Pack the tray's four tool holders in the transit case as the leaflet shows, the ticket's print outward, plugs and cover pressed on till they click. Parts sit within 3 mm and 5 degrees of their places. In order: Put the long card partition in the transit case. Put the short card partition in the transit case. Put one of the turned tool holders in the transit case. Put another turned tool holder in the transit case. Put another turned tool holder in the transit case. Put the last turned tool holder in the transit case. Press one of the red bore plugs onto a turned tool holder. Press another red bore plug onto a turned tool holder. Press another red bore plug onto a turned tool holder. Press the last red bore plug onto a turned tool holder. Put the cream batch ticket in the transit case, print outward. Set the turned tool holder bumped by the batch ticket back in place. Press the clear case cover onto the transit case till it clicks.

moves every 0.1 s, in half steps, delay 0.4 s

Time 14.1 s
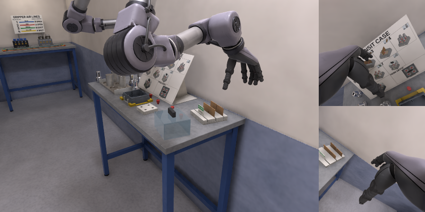C523 R563560439500600500584500554096t515488623i526605624m505606625r484606622l460602603e480521375 L485558591500600500416500446096t515512623i526395624m505394625r484394622l460398603e386512553

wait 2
Lr501511501l500502501
Lr504542494l505524507
Lr505564467l511553495
Lr504553447l512561468
Lr501525456l508541453
Lr500504477l502513464
Lr500501493l499499484
Lr500500495l500499494
L510498497t500497501i500503501m500504500l500500496
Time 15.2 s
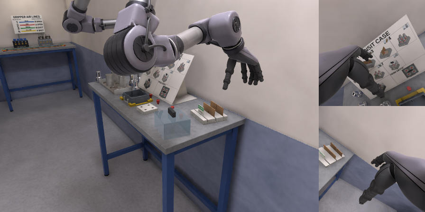C523 R563560439500600500584500554096t515488623i526605624m505606625r484606622l460602603e480521375 L485558591500600500416500446096t515512623i526395624m505394625r489457593l471450599e386512553

L527496494502504499500t500493501i499507501m500507500
L544492489501506497500t500490501i499510501m500510500
L555490487501506497500t500489501i499511500m500511500
L554490485502506499500t500489500i499510500m500511500
L549492486502506499500t500489500i499510500m500511500
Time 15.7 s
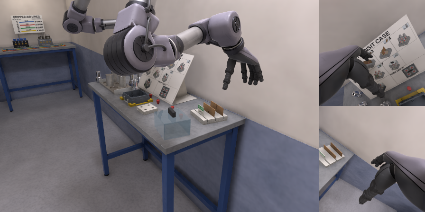C523 R563560439500600500584500554096t515488623i526605624m505606625r484606622l460602603e480521375 L486558591500600500416500446096t515512623i526395625m505394625r489460567l473463561e387514552

L532494491t500489500i499510500m500511500
L512496498500502500500t500489500i499510500m500511500
Lt500489500i499510500m500512500
Lt500490500i499511500m500512500
Lt500490500i499511500m500512500
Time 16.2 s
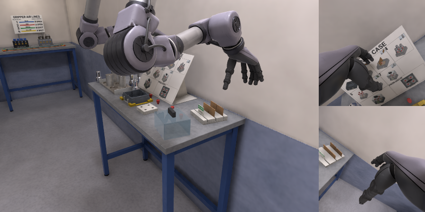C523 R563560439500600500584500554096t515488623i526605624m505606625r484606622l460602603e479521375 L499556587502600501413502451070t515496625i524411626m505411625r489460567l473463560e407531539

Lt500491500i499512500m500511500
Lt500490500i499506500m500505500 B497495500
Lt500495500i499506500m500505500 B491487500
Lt500496500 B484477500
Lt500497499i500504499m500503499r500500499 B479469500
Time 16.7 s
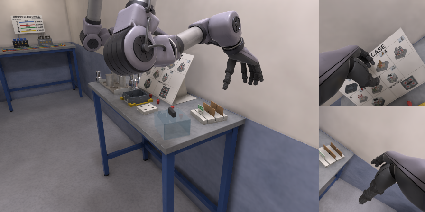C523 R563560439500600500584500554096t515488623i526605624m505606625r484606622l460602603e480521375 L500555587502600501412502452040t515482625i523426626m505427625r489460567l473463560e410533538

Lt501487496i499507497m500506497r500500497l500499498 B474462500
Lt500499500i500501500m500501500r500500499l500499500 B470456500
Lt500501501i500498501m500499501 B466451500
Ll500500501 B463448499
Lr500500501 B461445499
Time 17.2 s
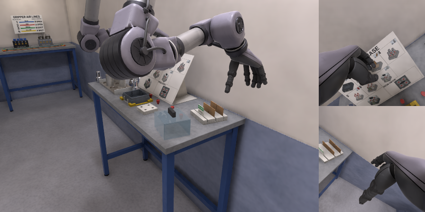C523 R563560429500600500584500554096t515488623i526605624m505606625r484606622l460602603e479521365 L500555577502600501413502452019t515471625i522437626m505437625r489460567l473463560e410533528

B461443500
B461443500
B462445500
B465449500
B468454500
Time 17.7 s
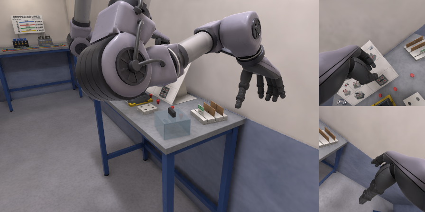C523 R561560397500600500584500554096t515488623i526605624m505606625r484606622l460602603e478521333 L499555545502600501412502452017t515469625i522437626m505437625r489460565l473462560e409533496

B473461499
B477467499
B482474500
B488482500
B494491500
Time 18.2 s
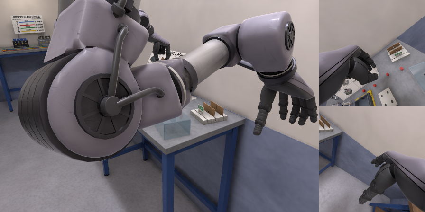C523 R560560362500600500584500554096t515488623i526605624m505606625r484606622l460602603e477521298 L498556510502600501412502452017t515470625i522437626m505437625r489460566l473462560e408533461

hold
hold
hold
hold
hold
